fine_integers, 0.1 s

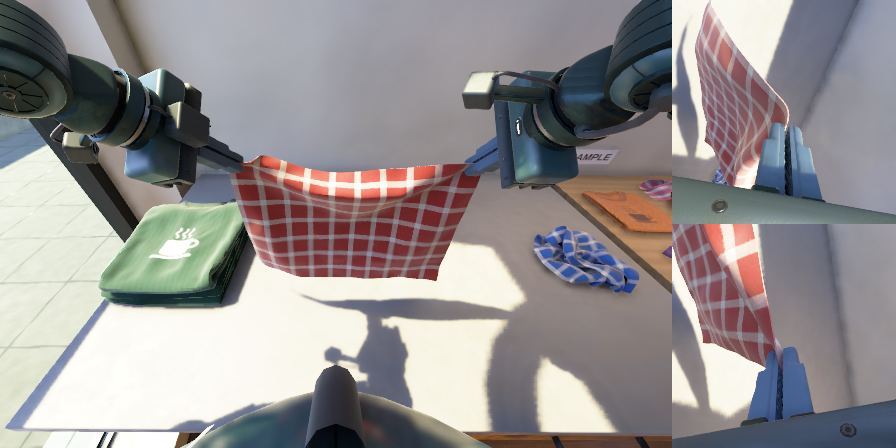R 445 -201 1154, 65 9 -76, 76 0 65, 2. L 449 149 1157, 60 -39 -70, 76 1 65, 2. Base. Head 0 41. Camera 113 0 1335, 75 0 -66, 0 -100 0
44513,-20104,115426,18084,18624,7608,192,44900,14909,115749,17849,15474,2756,244,0,0,0,-8,7218

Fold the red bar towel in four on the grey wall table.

43957,-21304,112569,18406,18931,7251,0,44427,14062,112942,18108,15905,2537,192,4,-8,0,-8,7229
